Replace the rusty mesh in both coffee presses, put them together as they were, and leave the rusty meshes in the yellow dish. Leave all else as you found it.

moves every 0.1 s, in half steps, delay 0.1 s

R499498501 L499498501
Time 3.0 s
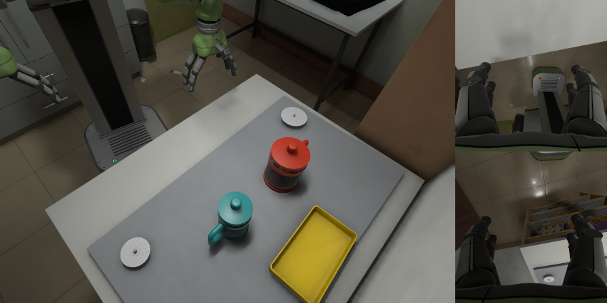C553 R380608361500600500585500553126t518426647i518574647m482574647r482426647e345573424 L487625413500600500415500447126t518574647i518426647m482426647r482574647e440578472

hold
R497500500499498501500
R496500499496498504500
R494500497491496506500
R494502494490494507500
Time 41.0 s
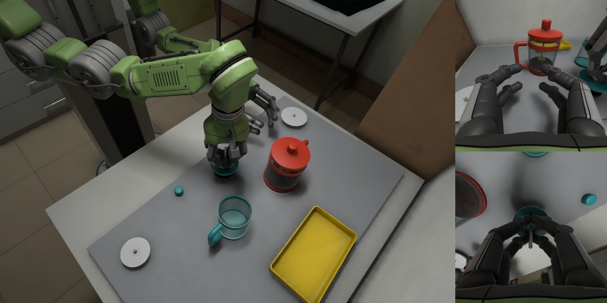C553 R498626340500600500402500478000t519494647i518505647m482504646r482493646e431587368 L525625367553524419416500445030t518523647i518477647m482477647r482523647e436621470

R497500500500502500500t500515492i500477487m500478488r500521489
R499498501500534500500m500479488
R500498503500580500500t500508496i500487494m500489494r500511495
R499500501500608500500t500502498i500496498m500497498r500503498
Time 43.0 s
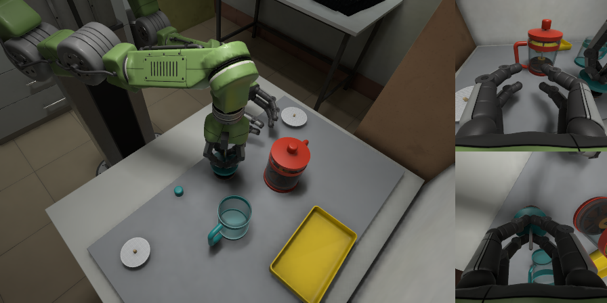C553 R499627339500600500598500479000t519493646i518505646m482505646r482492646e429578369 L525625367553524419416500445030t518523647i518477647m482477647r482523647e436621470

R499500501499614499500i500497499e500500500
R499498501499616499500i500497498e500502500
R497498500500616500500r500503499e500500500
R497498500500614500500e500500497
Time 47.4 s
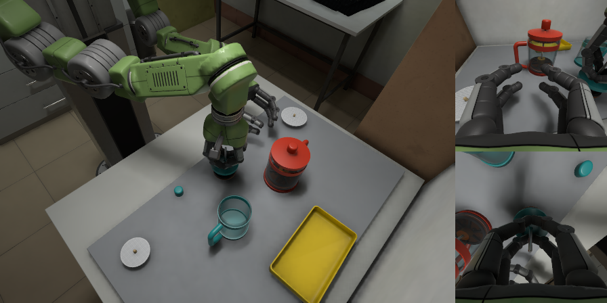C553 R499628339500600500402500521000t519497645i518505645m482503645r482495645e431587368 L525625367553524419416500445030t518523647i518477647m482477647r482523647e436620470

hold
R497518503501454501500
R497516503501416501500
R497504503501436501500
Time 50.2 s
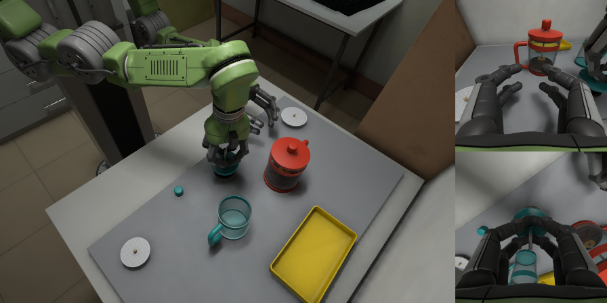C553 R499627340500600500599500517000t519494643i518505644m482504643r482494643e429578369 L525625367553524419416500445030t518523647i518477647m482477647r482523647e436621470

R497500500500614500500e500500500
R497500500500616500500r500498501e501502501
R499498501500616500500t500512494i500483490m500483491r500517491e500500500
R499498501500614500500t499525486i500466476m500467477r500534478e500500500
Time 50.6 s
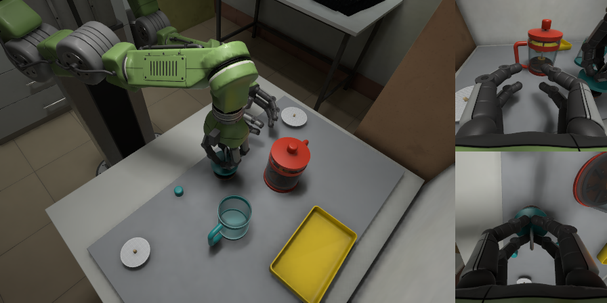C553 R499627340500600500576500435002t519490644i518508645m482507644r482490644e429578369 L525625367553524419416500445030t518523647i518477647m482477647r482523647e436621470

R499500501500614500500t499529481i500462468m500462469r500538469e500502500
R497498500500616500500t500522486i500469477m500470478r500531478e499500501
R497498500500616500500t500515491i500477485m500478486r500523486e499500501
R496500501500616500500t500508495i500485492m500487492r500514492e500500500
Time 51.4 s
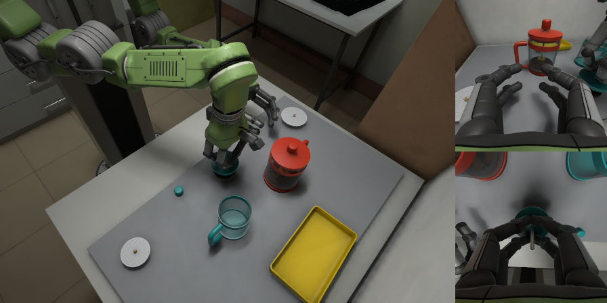C553 R499628340500600500433500426000t519491643i518506644m482506643r482492643e429578369 L525625367553524419416500445030t518523647i518477647m482477647r482523647e436620470

R496514501500408500500t500505498i500495498m500493497r500507497
R497514500500388503500t500519491i500477486m500475486r500525486
R497514500500382503500t500529482i500463471m500462471r500538472
R497512500500382500500t500529482i500462470m500462470r500539471e504532499 Le500498500
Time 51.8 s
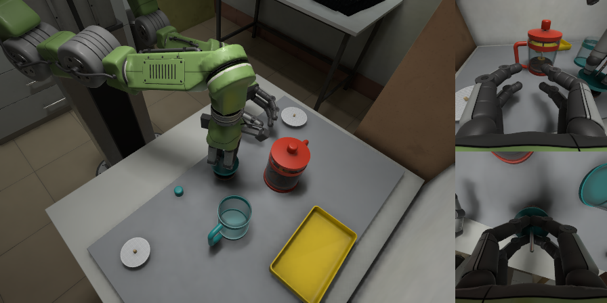C553 R499628340500600500492500400000t519494642i518504642m482504642r482493642e429582369 L525625367553524419416500445030t518523647i518477647m482477647r482523647e436620470

R497512500500382500500e506534497 Le500496500
R496512501500382503500t500528482i500461470m500462471
R497512500500382503500i500460470r500539472
R497512500500382503500
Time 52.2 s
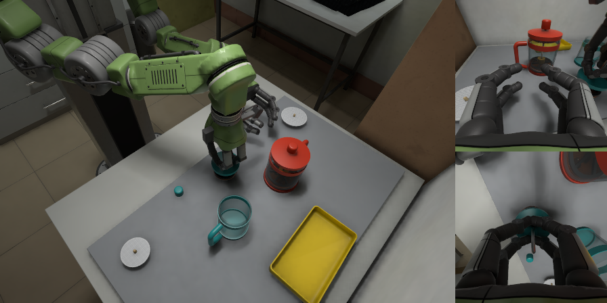C553 R499628340501600500572499430000t519496642i518505643m482503642r482494642e430586369 L525625367553524419416500445030t518523647i518477647m482477647r482523647e436620470

R497512503501382501500t500528482m500461470r500540471e500512500
R497512503501382501500i500459469r500541470e499506501
R497514503499382501500m500461469e499506501
R497514503499382501500t500528481i500458468e499510501
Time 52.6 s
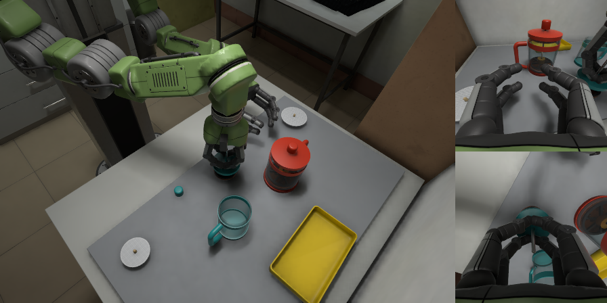C553 R499628339501600500600499499000t519497643i518505644m482503643r482494643e431587368 L525625367553524419416500445030t518523647i518477647m482477647r482523647e436620470

R496514504500382503500t500529481m500460468r500542469e500508500
R497514503500382503500e499506501
R497514503501382501500e499508501
R496514504501382501500t500496503i500502503m500503503r500495503e499510501
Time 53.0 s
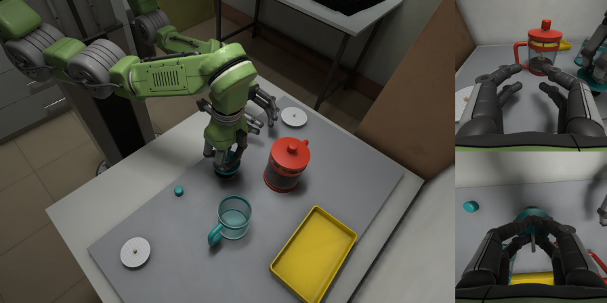C553 R499628339501600499556500583000t519497644i518506644m482503644r482494644e431587368 L525625367553524419416500445030t518523647i518477647m482477647r482523647e436620470

R494516503500382503500t500499503i500499503m500501503e499510501
R494516503500382503500e499508501
R494518503500382503500t500504498i500492497m500493497r500509497
R496520501501380501500t500506496i500490495m500490495r500513495e497514500
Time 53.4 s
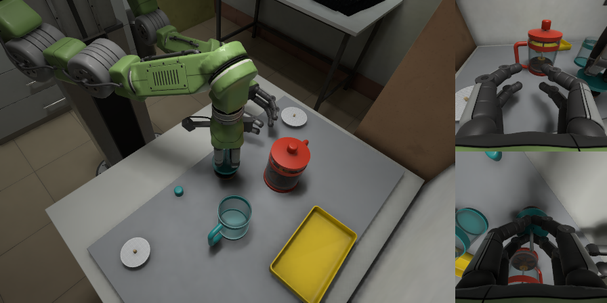C553 R499627340501600499472501596000t518494647i518506647m482504646r482490646e431587368 L525625367553524419416500445030t518523647i518477647m482477647r482523647e436620470

R496520501501382501500t500505497i500492496m500493496r500511496e496508501
R493520501500382503500e496510501
R491518503500382503500r500509497e497512500
R493518501500382503500m500493497
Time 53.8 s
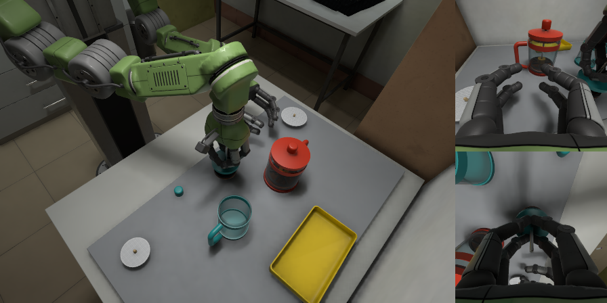C553 R499627339501600499413501550000t518494646i518506646m482503645r482491646e431587368 L525625367553524419416500445030t518523647i518477647m482477647r482523647e436619470

R493516501500390503500
R493504501500430503500
R494492500
R494488500501494501500
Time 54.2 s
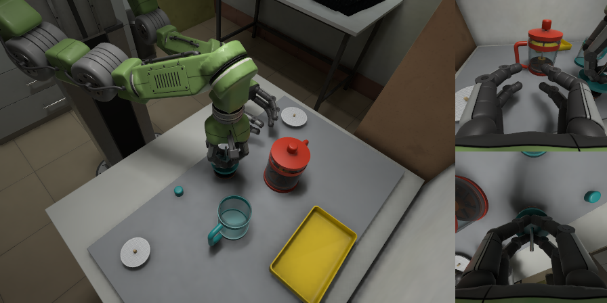C553 R499627340501600499402501480000t518494646i518506646m482503646r482492646e431589368 L525625367553524419416500445030t518523647i518477647m482477647r482523647e436619470

Rt500506498i500492497r500510497
Rt500507498i500490496m500490496r500511496
Rt500508497i500489495m500489495r500512495
Rt500508496i500487494m500487494r500513494
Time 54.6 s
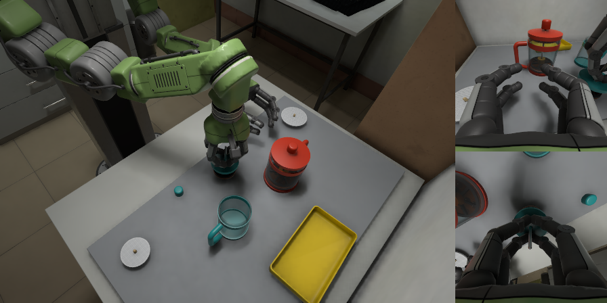C553 R499626340500600500403500477000t518495646i518506646m482504646r482493646e431588368 L525625367553524419416500445030t518523647i518477647m482477647r482523647e436619470

Rt500509495i500486493m500486493r500515493
R499500501500526500500t500510495i500484492m500485492r500516492
R500500506500572500500t500504498i500493497m500494497r500507497e496478504 Le503512497
R498498507500604500500t500502499i500496498m500496498r500504498
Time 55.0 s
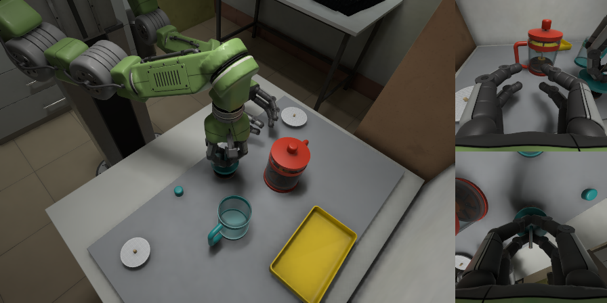C553 R499626340500600500400500493000t518495646i518506646m482504646r482493646e431587368 L525625367553524419416500445030t518523647i518477647m482477647r482523647e436619470

R499498504500614500500t500501499m500497498
R497500503500614500500i500496498r500504498
R497500500500614500500
R497500500500616500500
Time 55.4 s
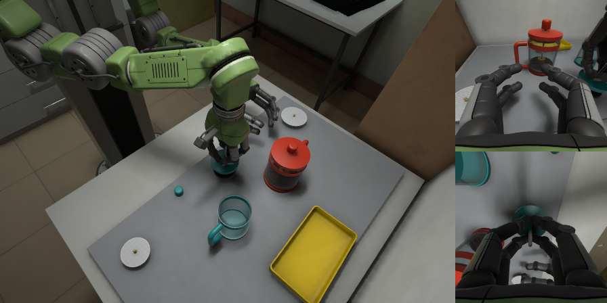C553 R499626341500600500429500571000t518494646i518506646m482505646r482492646e430581369 L525625367553524419416500445030t518523647i518477647m482477647r482523647e436621470

R497498500500616500500e497484500
R497498500500614500500i500497499e500494500
R497500500500614500500e501500499
R497500500500614500500e501504499
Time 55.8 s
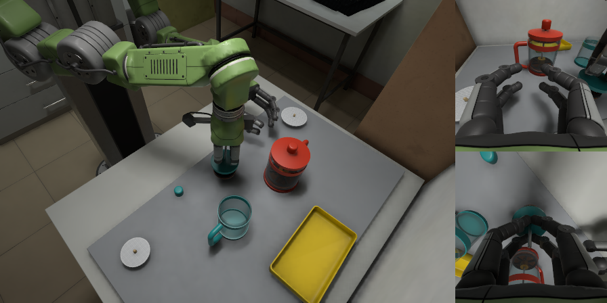C553 R499626341500600500509500600000t518494646i518506646m482505646r482492646e429578370 L525625367553524419416500445030t518523647i518477647m482477647r482523647e436620470

R499498501500614500500e501502499
R499498501500616500500e501498499
R497500500500616500500e501500499
R497500500500614500500r500503498e501502499
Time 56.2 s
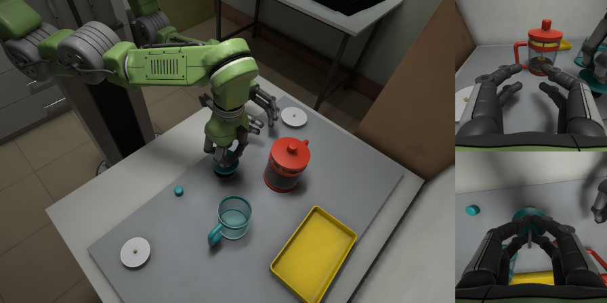C553 R499626341500600500582500557000t518494646i518507646m482505646r482492646e429578370 L525625367553524419416500445030t518523647i518477647m482477647r482523647e436621470

R497500500500614500500m500497498e500500500
R499498501500616500500e500498500
R496498501500616500500e500500500
R496500501500616500500e500500500
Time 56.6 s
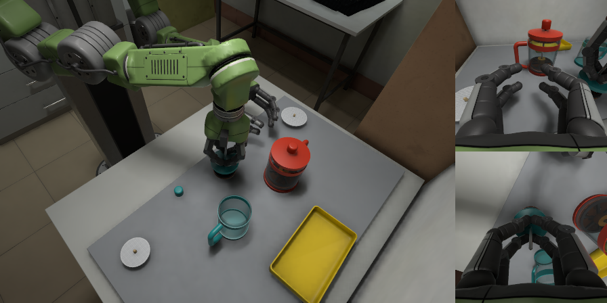C553 R499626341500600500593500463000t518494646i518507646m482505645r482492646e429578370 L525625367553524419416500445030t518523647i518477647m482477647r482523647e436620470

R497500500500614500500e500500500
R499498501499614499500e501502499
R499498501499614499500e501502499
R497500500500616500500e503500497
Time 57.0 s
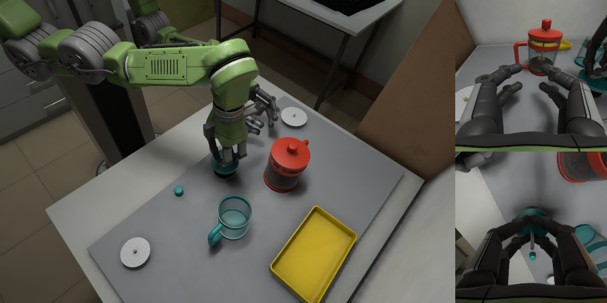C553 R499626341500600500541500409000t518494646i518507646m482505645r482492646e429578370 L525625367553524419416500445030t518523647i518477647m482477647r482523647e436621470

R497498500500616500500e501498499
R497500500500616500500e500500500
R499500501499614499500e501500499
R496506501499588499500
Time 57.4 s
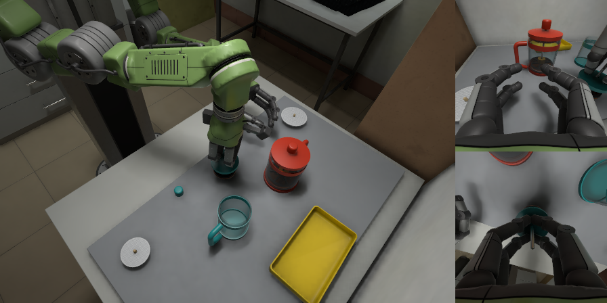C553 R499627340500600500447500415000t518494646i518507646m482505645r482492646e429578370 L525625367553524419416500445030t518523647i518477647m482477647r482523647e436620470

R496518501500542500500
R497520500500484500500
R494520500501428501500t500514493i500480489m500480489r500520490
R496520499501396501500t500526484i500464475m500465475r500536476
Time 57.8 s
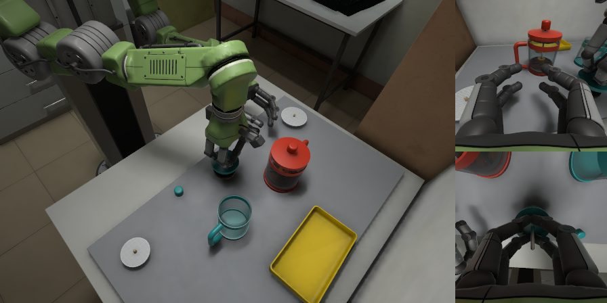C553 R499627341501600499444500417000t518494646i518506646m482505645r482492645e429578370 L525625367553524419416500445030t518523647i518477647m482477647r482523647e436620470

R496518499500384503500t500531478i500458465m500458465r500543466
R497518500500382503500i500458466r500542467
R497518500500382503500m500459466
R497516500501382501500e506534497 Le500498500
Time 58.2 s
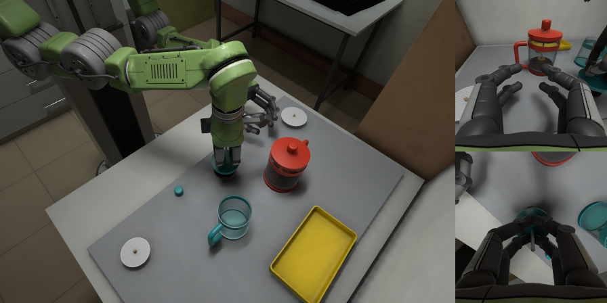C553 R499628340501600499525499403000t518497644i518505645m482503644r482494644e429582370 L525625367553524419416500445030t518523647i518477647m482477647r482523647e436620470

R497516500501382501500m500458466
R497516500500382503500
R499516501500382503500r500542467
R497516503501382501500e500514500
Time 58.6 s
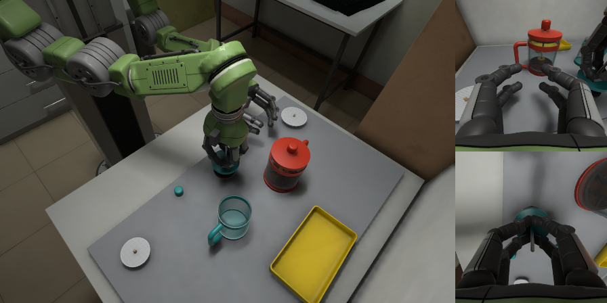C553 R499627340501600500590499457000t518497644i518505645m482503644r482494644e430587369 L525625367553524419416500445030t518523647i518477647m482477647r482523647e436620470

R497518503501382501500e496504501 Le500504500
R497518503499382501500e496504504
R496516504500380503500e497510503
R497518503500382503500e499510501
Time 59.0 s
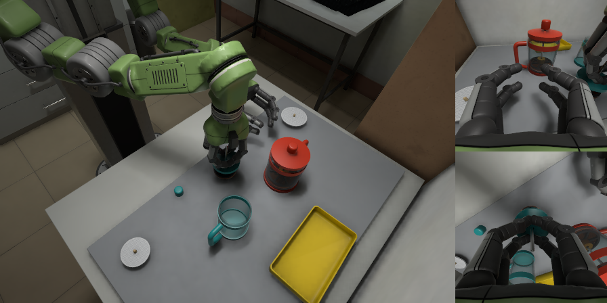C553 R499627340501600499591499542000t518497644i518505645m482503644r482494644e430587369 L525625367553524419416500445030t518523647i518477647m482477647r482523647e436621470

R497518503500382503500e497508503
R496518501500382503500e497510503
R496518501501382501500e497512503
R494518503501382501500e497512503
